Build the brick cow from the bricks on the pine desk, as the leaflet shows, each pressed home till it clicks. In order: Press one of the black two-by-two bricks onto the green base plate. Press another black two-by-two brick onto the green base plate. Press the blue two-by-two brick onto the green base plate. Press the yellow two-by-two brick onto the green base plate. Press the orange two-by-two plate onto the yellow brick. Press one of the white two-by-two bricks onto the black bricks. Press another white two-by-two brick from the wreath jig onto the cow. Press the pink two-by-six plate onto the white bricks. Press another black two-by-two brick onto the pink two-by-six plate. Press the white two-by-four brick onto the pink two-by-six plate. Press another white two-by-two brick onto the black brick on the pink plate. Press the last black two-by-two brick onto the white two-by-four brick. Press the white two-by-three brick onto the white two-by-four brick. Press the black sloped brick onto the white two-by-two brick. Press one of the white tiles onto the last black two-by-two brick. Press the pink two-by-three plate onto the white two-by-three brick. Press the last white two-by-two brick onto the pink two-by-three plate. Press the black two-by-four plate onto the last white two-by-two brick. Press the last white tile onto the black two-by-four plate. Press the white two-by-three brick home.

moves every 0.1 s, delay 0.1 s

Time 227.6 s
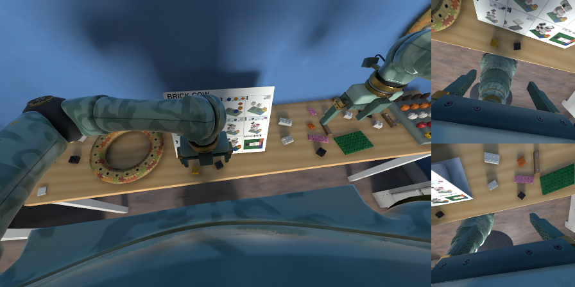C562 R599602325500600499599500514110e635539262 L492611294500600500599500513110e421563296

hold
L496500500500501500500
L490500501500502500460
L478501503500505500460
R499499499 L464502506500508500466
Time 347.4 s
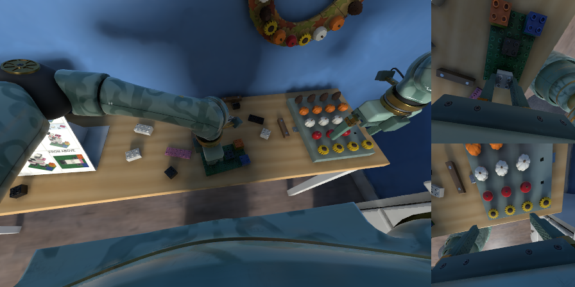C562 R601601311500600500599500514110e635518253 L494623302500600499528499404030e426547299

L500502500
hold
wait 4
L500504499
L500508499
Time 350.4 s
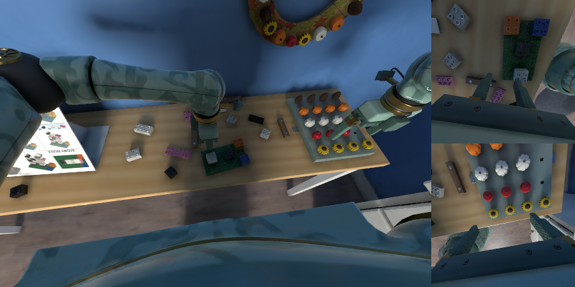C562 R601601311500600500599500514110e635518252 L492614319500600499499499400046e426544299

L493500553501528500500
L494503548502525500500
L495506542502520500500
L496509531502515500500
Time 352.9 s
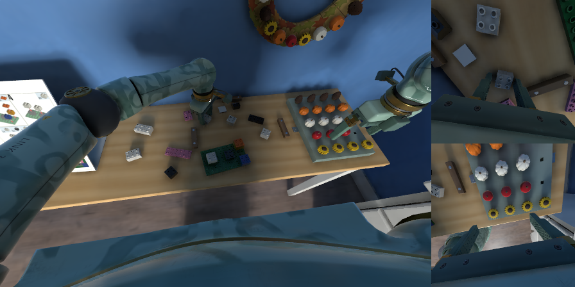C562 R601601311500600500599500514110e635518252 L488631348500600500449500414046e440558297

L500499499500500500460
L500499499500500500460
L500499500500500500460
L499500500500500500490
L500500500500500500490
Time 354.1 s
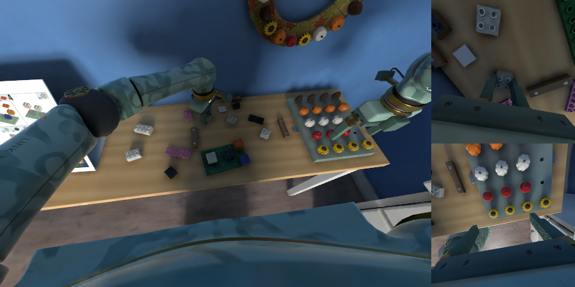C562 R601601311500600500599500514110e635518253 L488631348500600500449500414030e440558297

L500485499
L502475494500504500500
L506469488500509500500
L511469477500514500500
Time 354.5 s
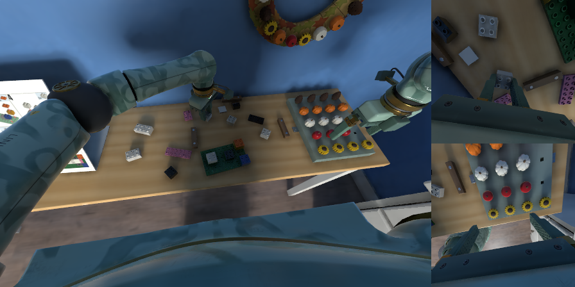C562 R601601311500600500599500514110e635518252 L489621346500600500444500417030e436553298

L516472466500519500500
L521478456499524500500e492487502
L525485450499527500500
L526490448499527500500
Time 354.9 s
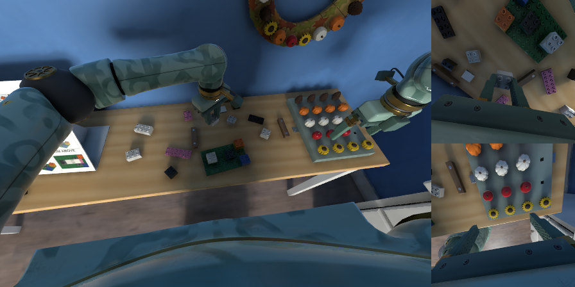C562 R601601311500600500599500514110e635518253 L497612332500600501423501436030e433549299

L524494450499524500500
L520497458499519500500
L517501466499514500500
L513505475500510500500
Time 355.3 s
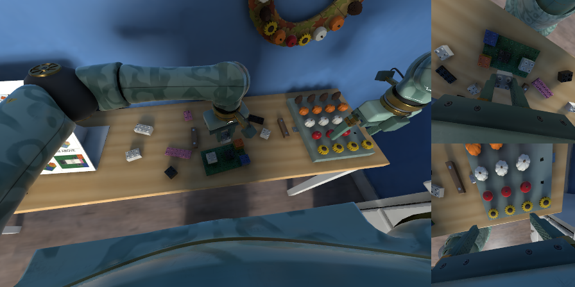C562 R601601311500600500599500514110e635518253 L507610311501600500406501466030e436549300

L509508483500507500500
L505510491
L501510496500502499500
L500508499
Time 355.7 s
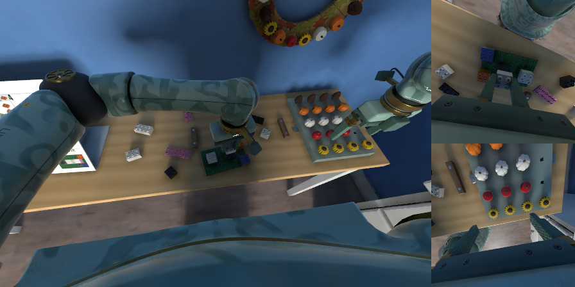C562 R601601311500600500599500514110e635518253 L509614306501600500404501473030e438552299

L500506500500500500500
hold
hold
hold
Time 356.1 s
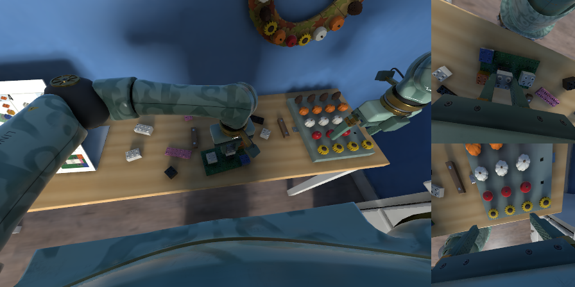C562 R601601311500600500599500514110e635518253 L510616306501600500404501473030e438553299

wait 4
L501505500
L502512501
L502514501
L501513499
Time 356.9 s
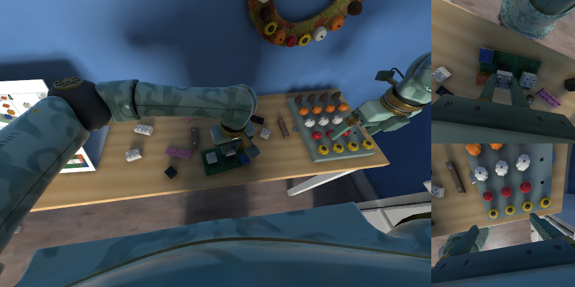C562 R601601311500600500599500514110e635518253 L510619307501600500404501473030e439556298

L500510499
L500506499
L500503500
L500502500
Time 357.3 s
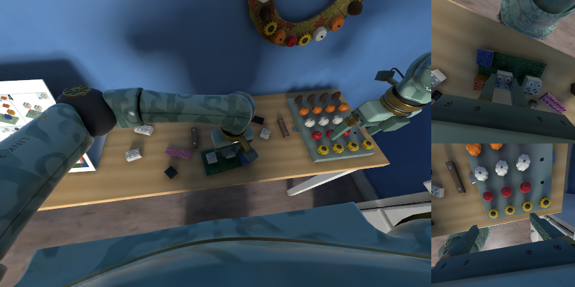C562 R601601311500600500599500514110e635518253 L510623307501600500404501473030e439558297

hold
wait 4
L499505500
L499509499
L499510500
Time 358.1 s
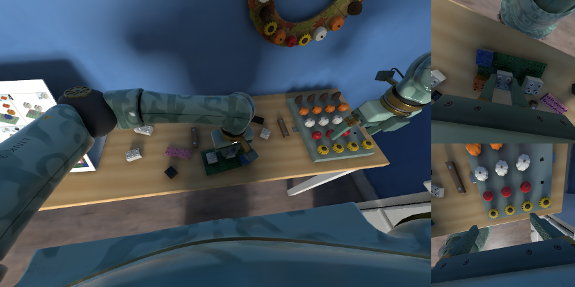C562 R601601311500600500599500514110e635519253 L510624307501600500404501473030e439559297

L500511500
hold
hold
L499507499
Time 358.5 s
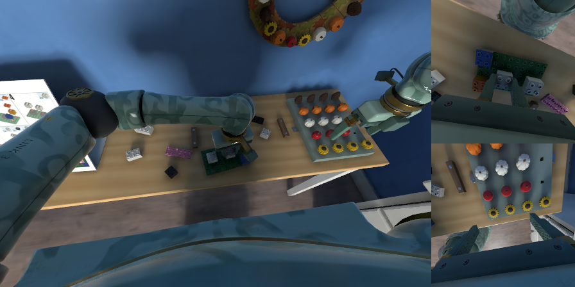C562 R601601311500600500599500514110e635519253 L511624307501600500404501473030e440559298

L499503499
hold
hold
L500502499500500500511
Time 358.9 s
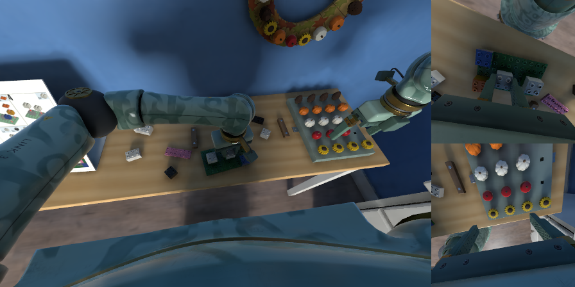C562 R601601311500600500599500514110e635518253 L510624307501600500404501473030e440558297

hold
hold
hold
L499498500
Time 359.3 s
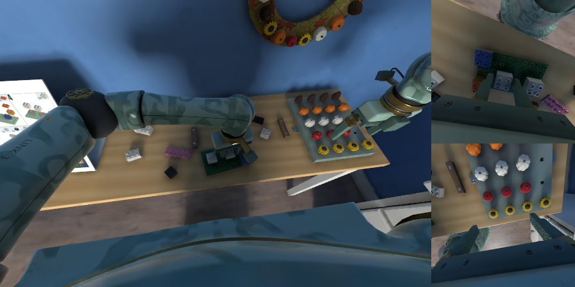C562 R601601311500600500599500514110e635518252 L510625307501600500404501473041e440559297

L499494500
L499488500500499500505
L494482500500496500500
L486478501500492500500
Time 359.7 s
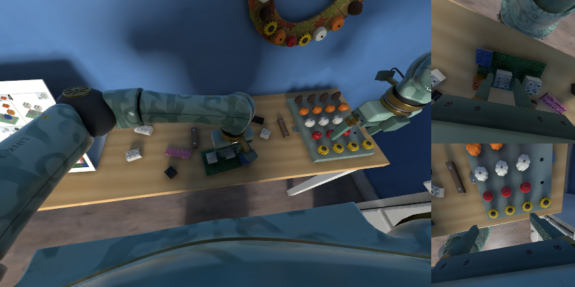C562 R601601311500600500599500514110e635518253 L510621307501600500404501472047e438555298

L474482502499484500500
L465488502499477500500
L460493503500472500500
L459496503500470501500
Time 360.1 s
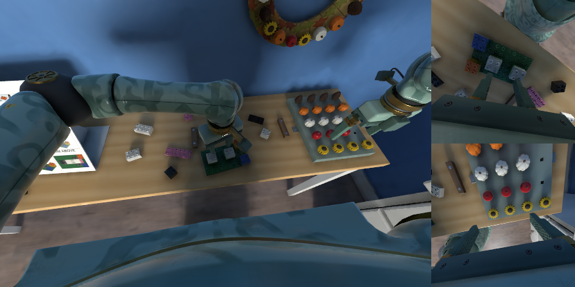C562 R601601311500600500599500514110e635518252 L498614308501600501415501447046e425549298

L460499503499470501500
L462500504499470500500
L462502503499471500500
L463503503499473501500
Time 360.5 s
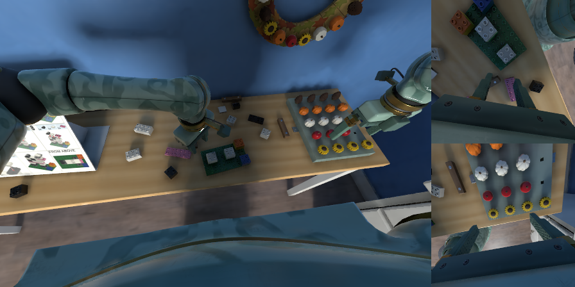C562 R601601311500600500599500514110e635518252 L481614309501600500447501415046e409545294

L466504503500477501500
L471506502500481500500e477503487
L478509501500486500500e483507489
L485512501500491500500
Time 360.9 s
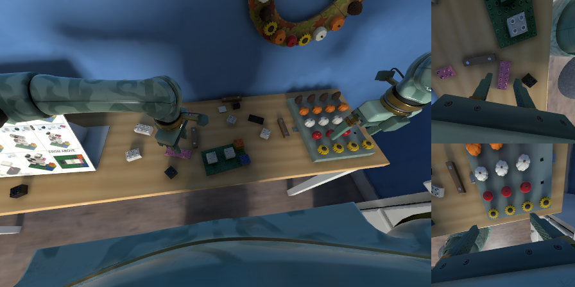C562 R601601311500600500599500514110e635518253 L467616310500600500478500403046e399546289

L493511501500495501500
L498509500
L500504500500500500500
hold
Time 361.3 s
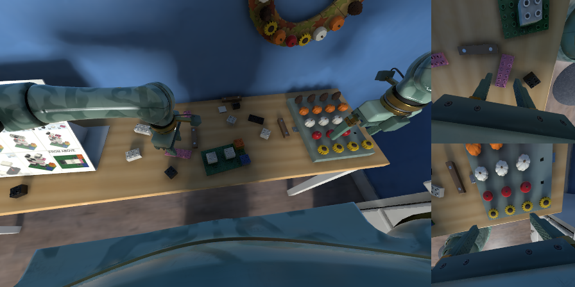C562 R601601311500600500599500514110e635518253 L464621310500600500484500401046e398548288

hold
L500500499
hold
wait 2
L500507500
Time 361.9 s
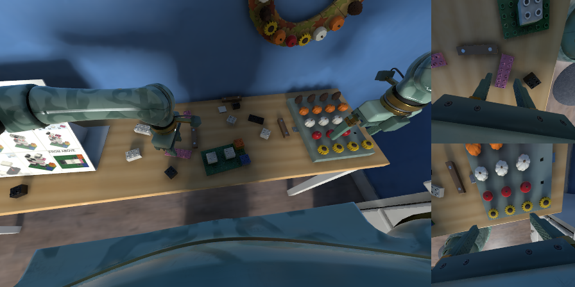C562 R601601311500600500599500514110e635518253 L464621310500600500484500401046e398548288

L499514500500501500500
L498520499
L498523499
L499519499
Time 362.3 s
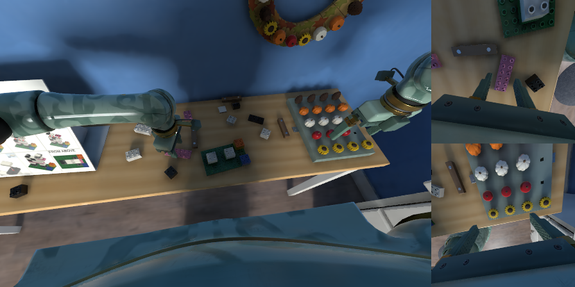C562 R601601311500600500599500514110e635518253 L464628310500600500483500401046e399554286

L499513500
L500506500
hold
hold
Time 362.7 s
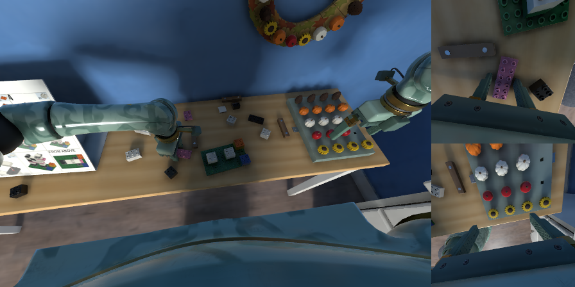C562 R601601311500600500599500514110e635518253 L463632310500600500483500401046e399556286

L500500500500500500460
L500500500500500500460
L500500500500500500469
hold
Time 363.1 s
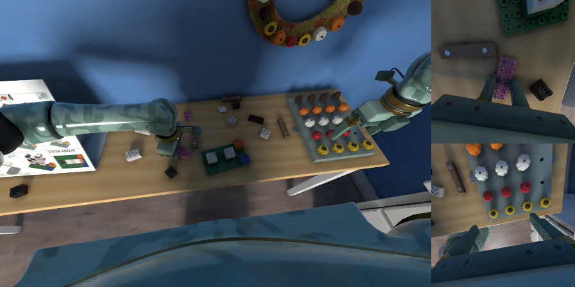C562 R601601311500600500599500514110e635518253 L463632310500600500483500401031e399556286

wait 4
L500494499
L500486499
L504475499500497500500
L510466498500494500500
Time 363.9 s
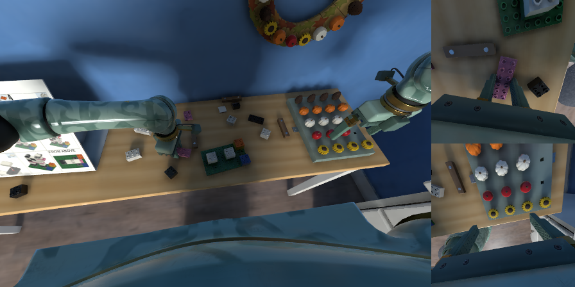C562 R601601311500600500599500514110e635518253 L464627310500600500485500401031e399552287

L521465496500491500500
L532470494500488500500
L542478493500485500500
L548485492500484500500
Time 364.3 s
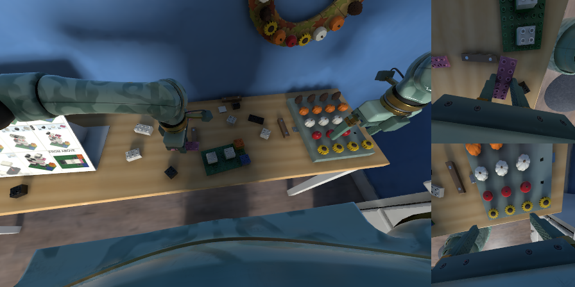C562 R601601311500600500599500514110e635518253 L477614308500600501502501400031e409543294

L549492492500485500500
L545496492500487499500
L537499494500490499500
L529503495500493499500
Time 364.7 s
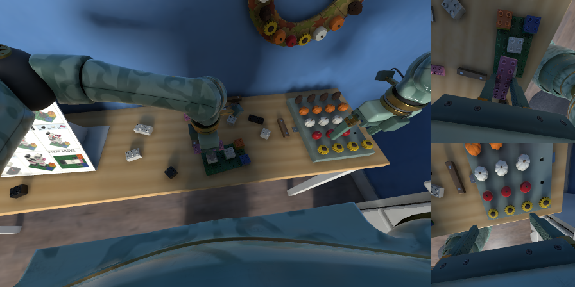C562 R601601311500600500599500514110e635518253 L496612305500600501522501402031e427540300

L521507496500495500500
L514509497500497500500
L507510499
L502510500500499499500
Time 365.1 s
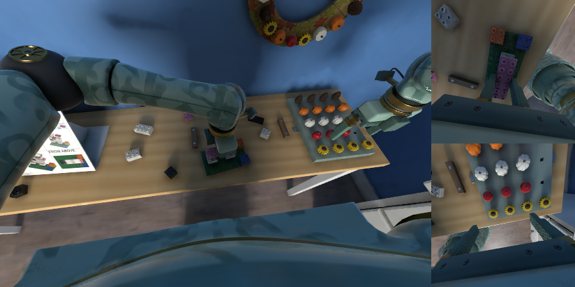C562 R601601311500600500599500514110e635518253 L503616304499600500527500404031e434543300

L500507499
L500504499
L500502500
hold
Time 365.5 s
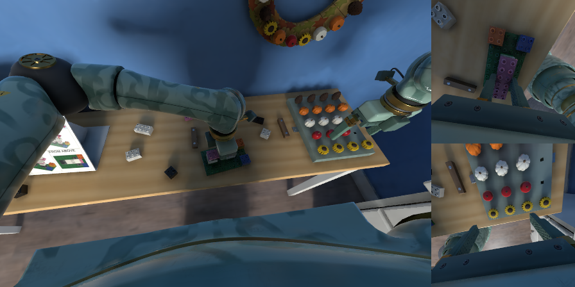C562 R601601311500600500599500514110e635518253 L503618304500600500527500404031e434545300

hold
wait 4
L499502499501500501500
L498504499
L498504499
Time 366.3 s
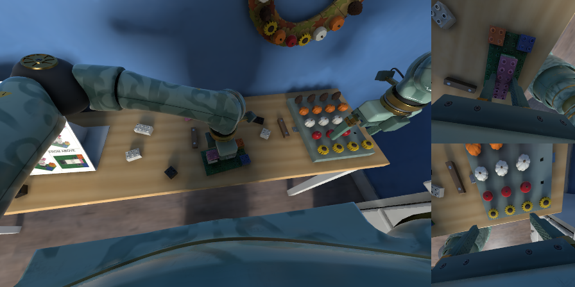C562 R601601311500600500599500514110e635518253 L503619304499600501527501404031e434545300

L499504500
L500503500
L500502500
L500501499
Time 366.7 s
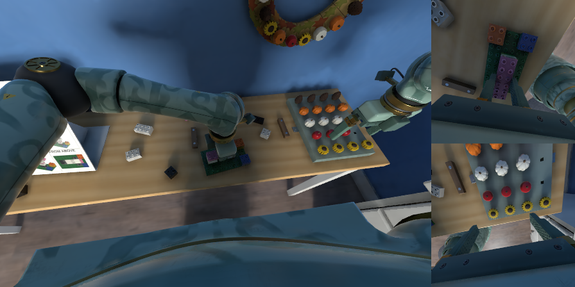C562 R601601311500600500599500514110e635518253 L503620304499600501527501404031e434546300

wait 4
L500505500
L500509500
L500512500499500500500
L500514500
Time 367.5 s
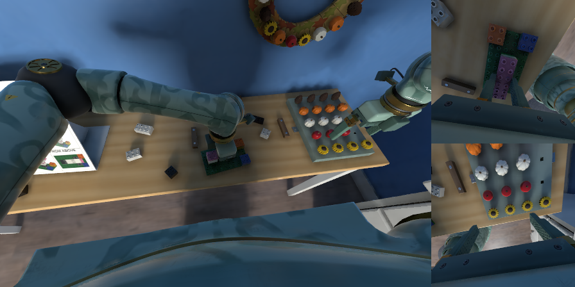C562 R601601311500600500599500514110e635519253 L503621305499600501527501404031e434547300

L500512500
hold
L499505499
L499499499
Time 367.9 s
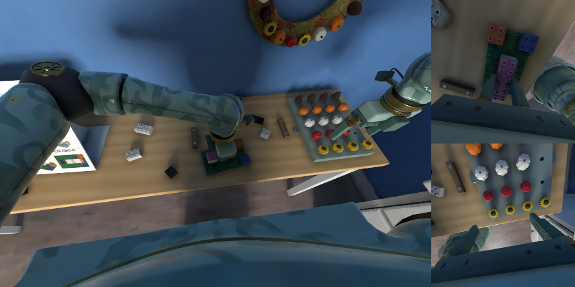C562 R601601311500600500599500514110e635519253 L503622305499600500527501404031e434547300

L499498499
hold
hold
hold
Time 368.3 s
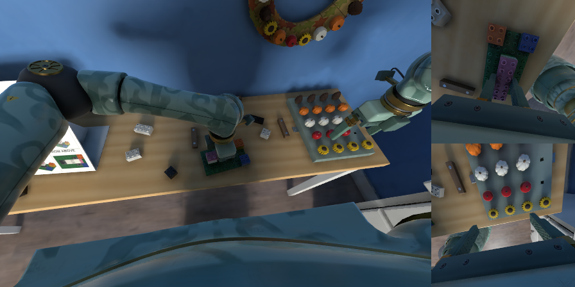C562 R601601311500600500599500514110e635518253 L502622304499600500527500404031e434547300

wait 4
L500499500
hold
hold
hold
L500501499500500500510
hold
hold
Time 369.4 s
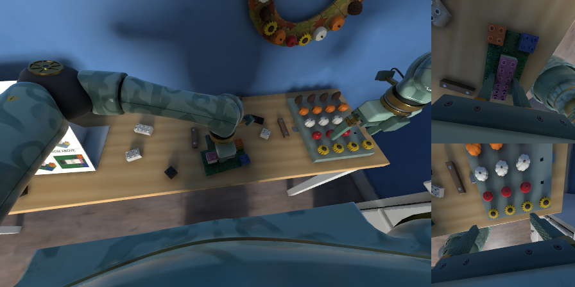C562 R601601311500600500599500514110e635518253 L502622304499600500527500404041e434547300

hold
L500498500500500500506
L500492500
L498486499
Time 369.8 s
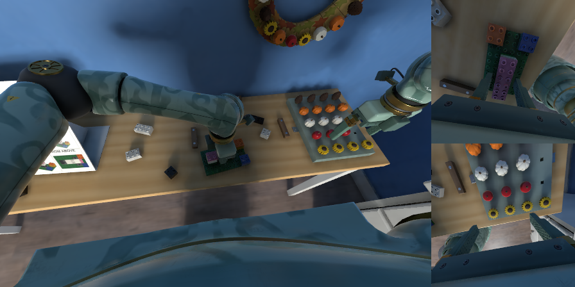C562 R601601311500600500599500514110e635518253 L502621304499600500527500404047e434547300

L489484497500498501500
L477486496500495501500
L461489494500491500500e461491495
L448493491499488500500
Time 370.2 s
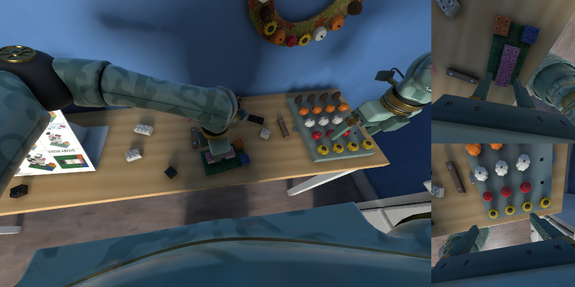C562 R601601311500600500599500514110e635518253 L496615303499600500532501405047e429542300

L441496489499485500500
L438498489500483500500
L437499489500481500500
L437500489499480500500
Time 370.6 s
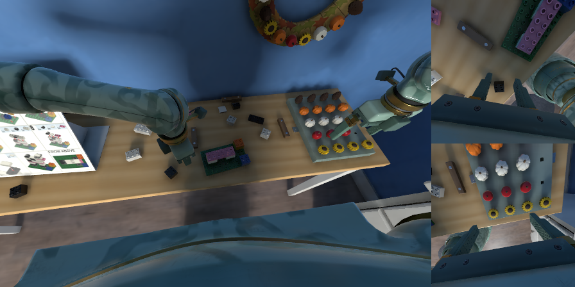C562 R601601311500600500599500514110e635518252 L467613298500600500556500417047e399538289

L437501489499480501500
L437500489500479501500
L437500488500478500500
L437500489500477500500
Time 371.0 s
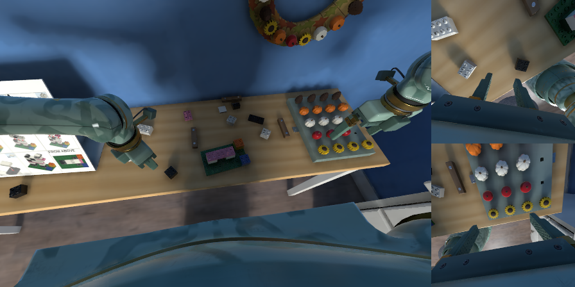C562 R601601311500600500599500514110e635518252 L440613293500600500579500439047e376536268

L436501489499477501500
L436500490500477501500
L436500490500477501500
L436500489500477500500
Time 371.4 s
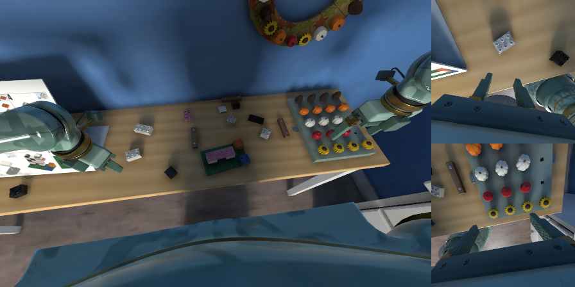C562 R601601311500600500599500514110e635518252 L413613288500600500595500469047e364536241

L436500489500477500500
L436500489500477501500
L436501489500478501500
L436501490500479501500
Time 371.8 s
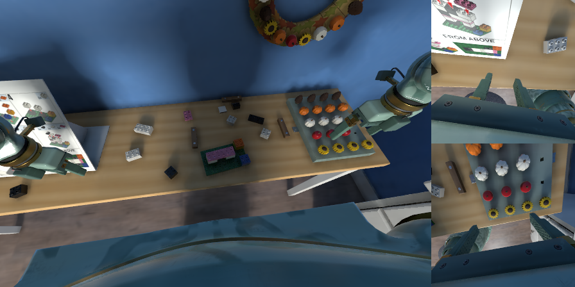C562 R601601311500600500599500514110e635518252 L386613283500600500600500502047e362536219

L436500490500480501500
L437500490500481501500
L438501489500483500500
L440502490500484500500
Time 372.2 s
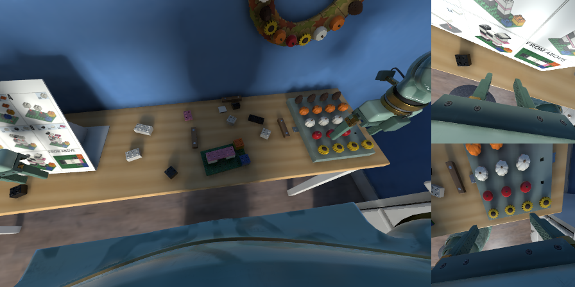C562 R601601311500600500599500514110e635518253 L359613279501600500596499530047e362536211

L447504491500487501500
L457507493500490501500
L469510495500493501500
L480511497500495501500
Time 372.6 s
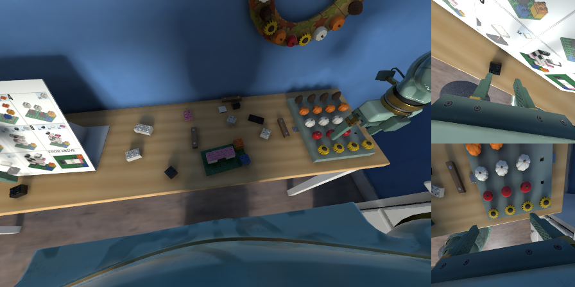C562 R601601311500600500599500514110e635518252 L341616275501600500590499545047e362536212

L490511499
L497509500
L500505500
hold
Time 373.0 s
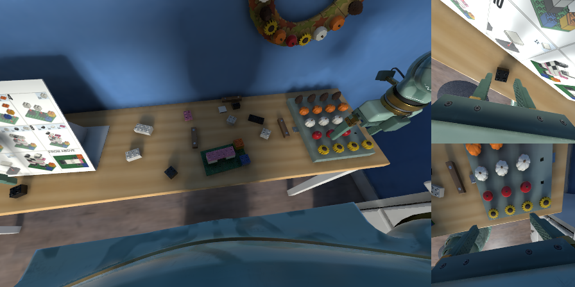C562 R601601311500600500599500514110e635518252 L338620275500600500589500546047e362536214

hold
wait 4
L501500500
hold
hold
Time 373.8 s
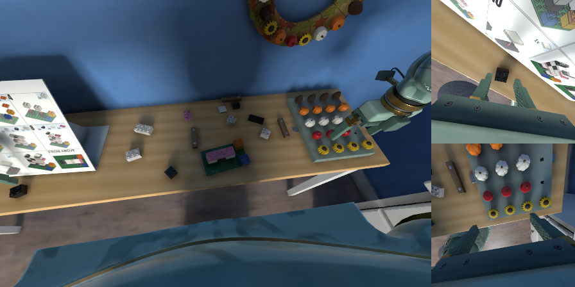C562 R601601311500600500599500514110e635518252 L338620275500600500589500546047e362536214

hold
L500506497
L500512495
L500516494500501500500
L500518496
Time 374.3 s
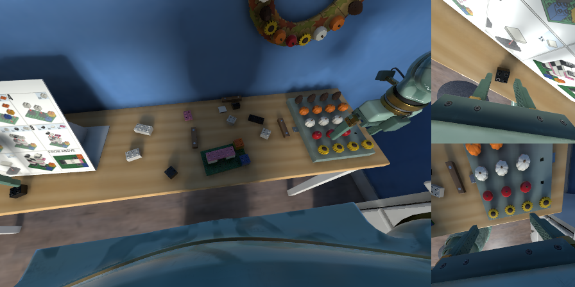C562 R601601311500600500599500514110e635518253 L338624274500600500589500546047e362536214

L500516498
L500511499
L500505499
hold
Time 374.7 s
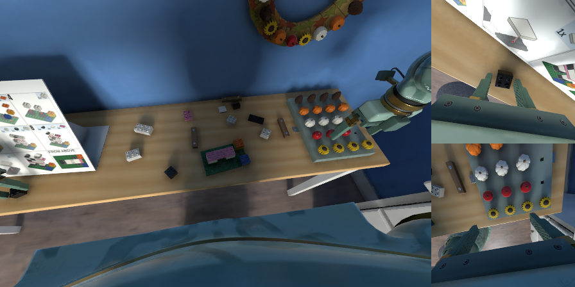C562 R601601311500600500599500514110e635518252 L338630273500600500589500546047e362537216

hold
L500500500500500500460
L500500500500500500460
L500499500500500500460
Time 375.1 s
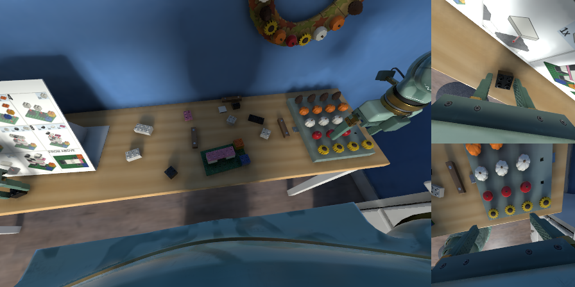C562 R601601311500600500599500514110e635518252 L338630273500600500589500546031e362537216

L500499499500500500490
L500500499500500500490
L500500500500500500490
hold
hold
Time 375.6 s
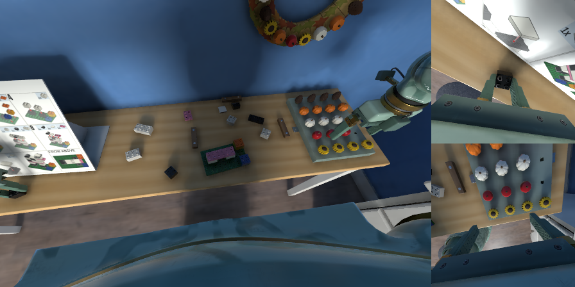C562 R601601311500600500599500514110e635518252 L338630273500600500589500546030e362537217

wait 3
L501493499
L502485500
L507476501
L516471502500501500500
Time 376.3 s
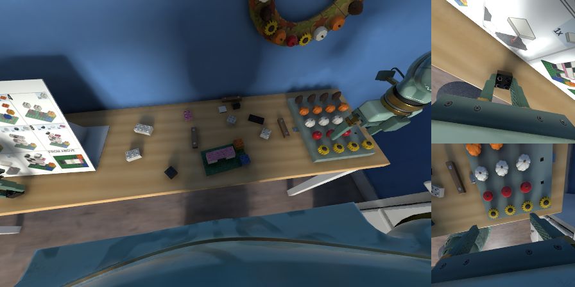C562 R601601311500600500599500514110e635518252 L339626273500600500589500546030e362536213

L529472505
L541477507
L552484509499502499500
L560489510
